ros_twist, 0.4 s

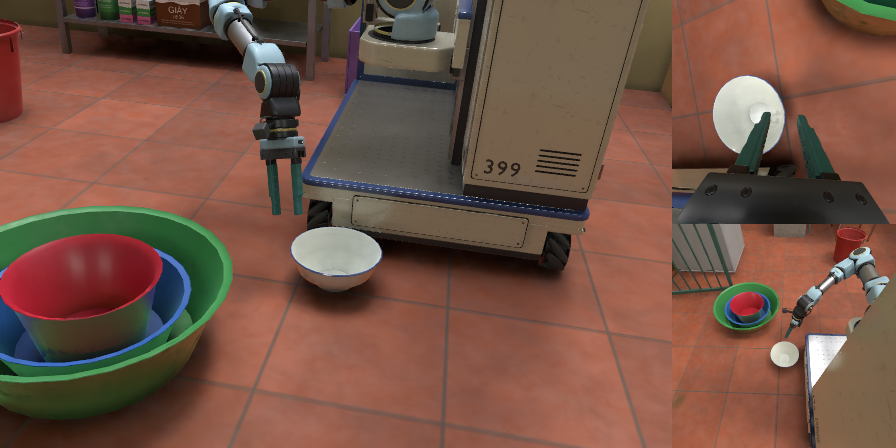R 498 -295 144, 34 18 -92, -24 -93 -28, 39. Camera 1549 -42 724, -86 -13 -49, -18 98 6

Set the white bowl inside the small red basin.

twist: {linear: {x: -0.053, y: 0.031, z: -0.051}, angular: {x: 0.15, y: 0.00, z: -0.14}}
gripper: {position: 0.039}
